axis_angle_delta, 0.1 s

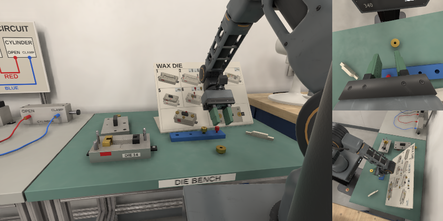R 409 39 84, -66 -8 -75, -13 99 1, 34. Base. Camera -90 234 276, 95 -2 -30, -2 -100 -1

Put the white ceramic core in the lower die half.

position: 0.6 -3.8 -0.4; rotation: -0.02 -0.03 1.00 10.0
base: 0.0 0.0 0.0
